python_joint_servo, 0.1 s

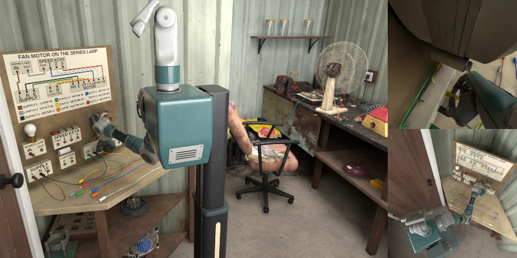R joints -6 30 52 86 1 -84 102, 269 -698 855, 48 -16 -86, -73 -62 -29, 0, tips 17 36 105, 19 56 108, 7 45 63, -10 43 56, -22 42 51. Torso joints 770. Base. Camera 248 788 1520, -31 -88 -35, -94 33 0
arm.servo_j([-0.110, 0.520, 0.908, 1.499, 0.024, -1.465, 1.777])
arm.gripper.move(0.000)
arm.move_thumb(0.017, 0.036, 0.105)
arm.move_index(0.019, 0.056, 0.108)
arm.move_middle(0.007, 0.045, 0.063)
arm.move_ring(-0.010, 0.043, 0.056)
arm.move_little(-0.022, 0.042, 0.051)
torso.move(0.770)
base.move(0.000, 0.000, 0.000)

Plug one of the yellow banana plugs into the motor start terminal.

arm.servo_j([-0.091, 0.538, 0.898, 1.472, 0.024, -1.453, 1.775])
arm.move_thumb(0.022, 0.059, 0.091)
arm.move_index(0.025, 0.032, 0.088)
